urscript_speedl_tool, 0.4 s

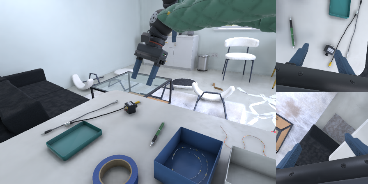R 168 96 914, 0 100 0, 24 0 -97, 110. L 4 195 553, -38 90 -22, -72 -14 68, 66. Camera 364, -2 41 91, 100 5 0

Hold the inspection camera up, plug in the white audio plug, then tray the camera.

speedl(in_tool([0.000, -0.001, 0.001, 0.00, 0.00, 0.00]), a=5) # right
rq_move(0) # right
speedl(in_tool([-0.099, 0.119, 0.140, -0.04, 0.14, 0.75]), a=5) # left
rq_move(103) # left
